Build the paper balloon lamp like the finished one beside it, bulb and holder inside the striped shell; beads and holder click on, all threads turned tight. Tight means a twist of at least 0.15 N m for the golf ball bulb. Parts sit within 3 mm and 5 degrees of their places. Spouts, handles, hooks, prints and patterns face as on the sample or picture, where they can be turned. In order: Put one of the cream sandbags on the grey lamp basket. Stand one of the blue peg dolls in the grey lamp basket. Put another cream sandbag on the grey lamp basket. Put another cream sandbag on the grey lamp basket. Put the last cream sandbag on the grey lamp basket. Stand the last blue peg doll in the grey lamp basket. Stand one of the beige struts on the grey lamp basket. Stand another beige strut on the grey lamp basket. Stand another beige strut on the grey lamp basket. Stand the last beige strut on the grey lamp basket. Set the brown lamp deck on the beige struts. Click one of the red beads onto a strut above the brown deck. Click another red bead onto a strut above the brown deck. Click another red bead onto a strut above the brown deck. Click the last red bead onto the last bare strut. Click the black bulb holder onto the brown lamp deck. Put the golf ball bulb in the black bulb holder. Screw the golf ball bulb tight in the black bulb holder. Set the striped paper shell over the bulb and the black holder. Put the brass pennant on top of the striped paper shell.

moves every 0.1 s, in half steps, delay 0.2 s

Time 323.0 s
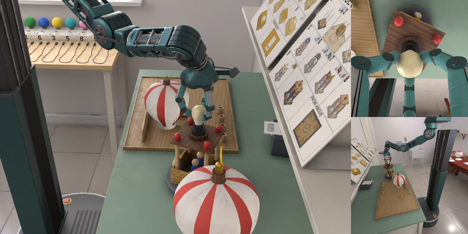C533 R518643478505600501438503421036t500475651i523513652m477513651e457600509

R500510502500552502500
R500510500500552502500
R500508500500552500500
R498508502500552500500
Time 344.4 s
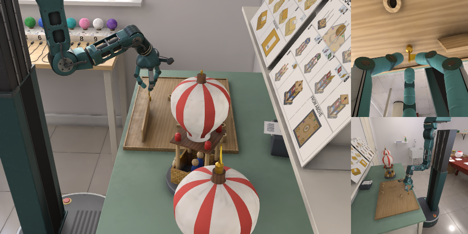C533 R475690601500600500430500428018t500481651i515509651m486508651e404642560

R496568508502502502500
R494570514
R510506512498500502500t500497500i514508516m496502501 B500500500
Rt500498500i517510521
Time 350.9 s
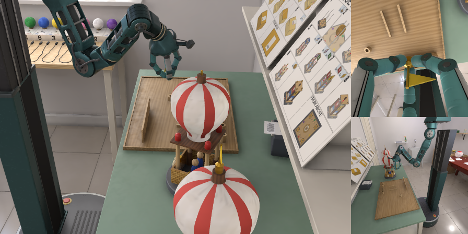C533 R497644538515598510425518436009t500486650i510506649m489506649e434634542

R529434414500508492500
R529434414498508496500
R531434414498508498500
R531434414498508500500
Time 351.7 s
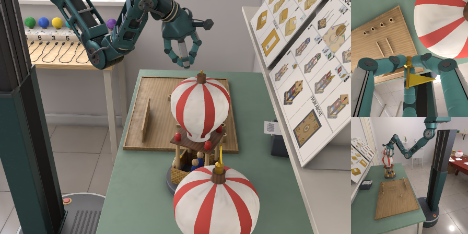C533 R511615500522597508420523445009t500486650i510506649m489506649e453610514

R531450424494504522500
R526472442494504526500
R518492462496502524500
R510514480496500516500
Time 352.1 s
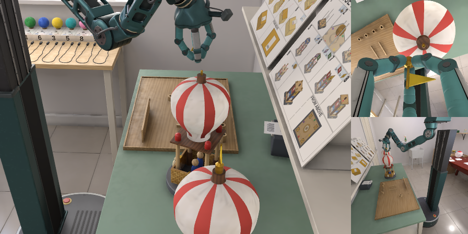C533 R517603483509599504416510447009t500486650i510506649m489506649e461588505

R504524490
R500520496
hold
hold
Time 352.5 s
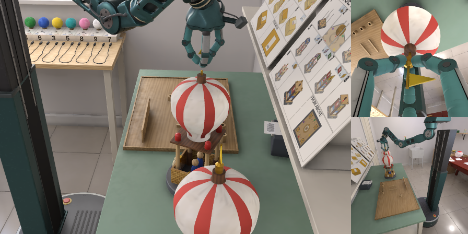C533 R518605478499600503415501447009t500486650i510506649m489506649e463584505

hold
hold
R500504502502500500500
R500508502502502500500
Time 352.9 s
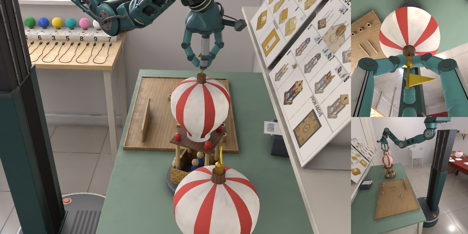C533 R518606478500600502415501447009t500486650i510506649m489506649e463585505

R500512500
R500512500
R500512500
R500510502
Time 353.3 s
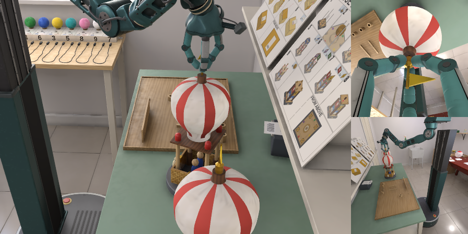C533 R518608478499600503414501448009t500486650i510506649m489506649e462586505

R500510502
R500510500
hold
hold
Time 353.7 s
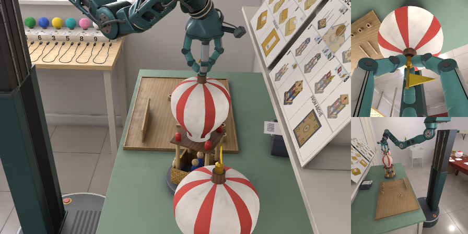C533 R518611478500600503414501448009t500486650i510506649m489506649e462588506

R500502500502500502500
hold
R500502500500500500500
hold
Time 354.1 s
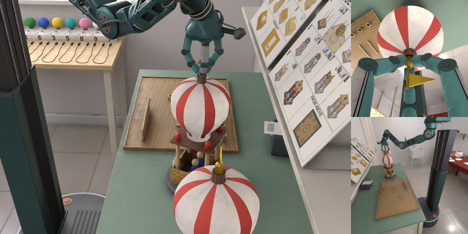C533 R518611478499600504414501448009t500486650i510506649m489506649e462587505

hold
Rt500508496i490494494m510494494
Rt500503499i496498498m503498498
Rt500499500i501500500m499500500
Rt500499500
Rt500498500i501501500m499501500
Rt500498500i502501500m498501500
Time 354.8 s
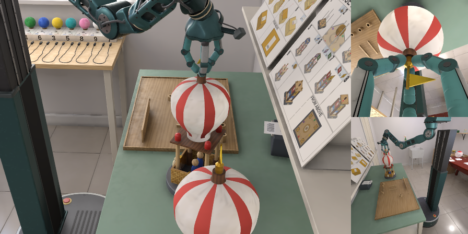C533 R518611478499600504414501448012t500484650i512507650m488507650e462587506

Rt500493500i507504500m494504500
Rt500486501i513508502m487507502
Ri513508502m487507502
Rt500491501i510506502m490506502
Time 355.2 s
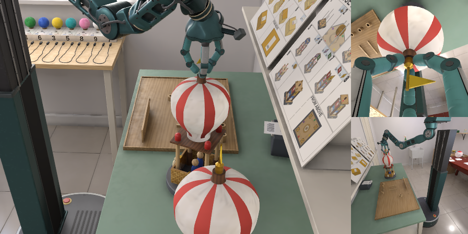C533 R518611478499600504414501448020t500480650i515509650m485509650e462588506

Rt500496501
hold
hold
hold
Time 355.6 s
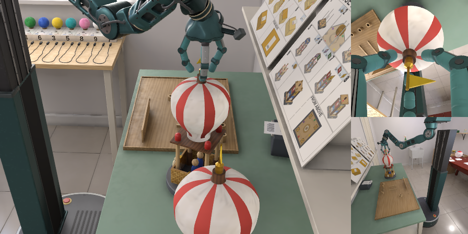C533 R518611478499600504414501448046t500468652i527516652m473516652e462588506

R500484500i501501501m499501501
R502464500
R502444500
R504434502
R512442516
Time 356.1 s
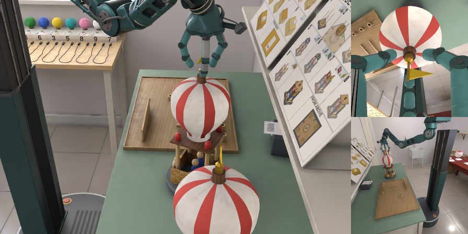C533 R518604478499600504414501448048t500468652i528516653m472516653e463583505

R522458532500498498500
R532478550498498496500
R535496562498498496500
R527510570500496496500
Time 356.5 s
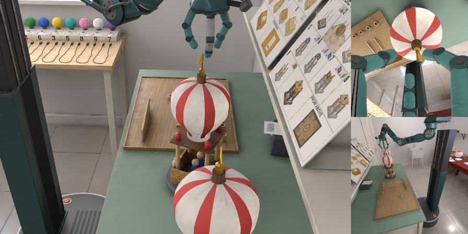C533 R523595484501600503415502447049t500468652i528516653m472516653e467578507

R517514570498496494500
R507520570498496494500
R501522572500496494500
R499524572500496494500
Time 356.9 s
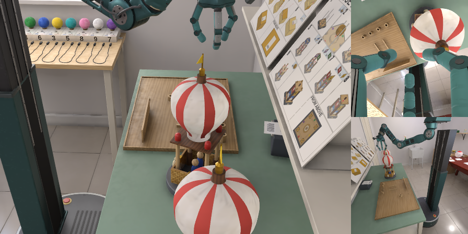C533 R527597500505600502417505445049t500468652i528516653m472516653e470586515

R499524572498496494500
R499524572498496494500
R499524570498496496500
R501522566500496496500
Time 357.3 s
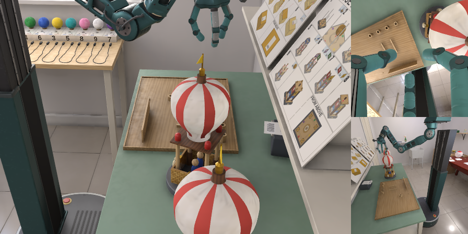C533 R527603515510600501419508442049t500468652i528516653m472516653e470597525

R502518560500496496500
R500514546500496496500
R500510532
R500506516
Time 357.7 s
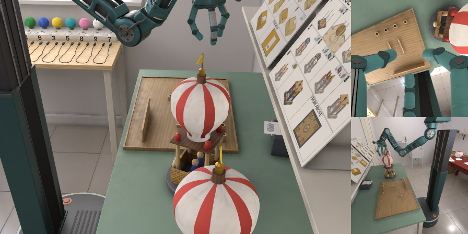C533 R527606527512599500420510440048t500468652i528516653m472516653e470603531

hold
hold
hold
hold
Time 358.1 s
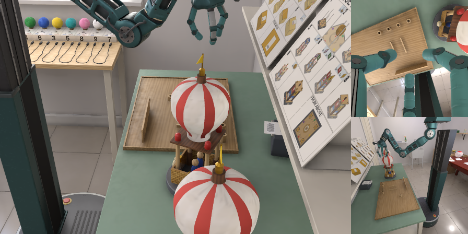C533 R527608530513599500421511440048t500468652i528516653m472516653e469605534

hold
hold
hold
hold
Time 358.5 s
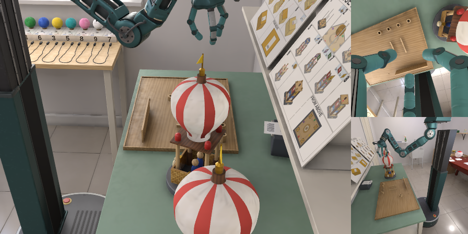C533 R527608530513599501421511440048t500468652i528516653m472516653e469605534

hold
hold
hold
hold
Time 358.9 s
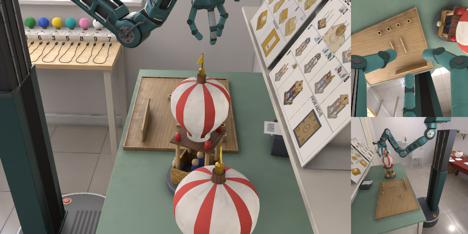C533 R527608530513599501421511440048t500468652i528516653m472516653e469605534

done
